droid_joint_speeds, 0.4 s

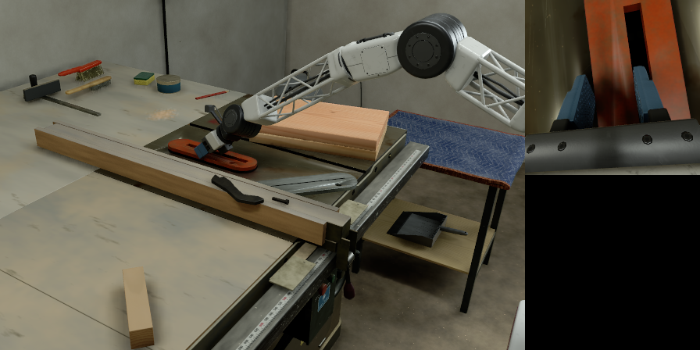R joints 4 29 31 66 30 9 151, 1174 -74 901, 74 2 -68, -3 -100 -7, 45. Camera 214 1275 1672, 43 -78 -46, -87 -49 2

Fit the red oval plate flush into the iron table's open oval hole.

[0.00, 0.00, 0.02, -0.01, 0.02, 0.00, -0.02, 0.63]
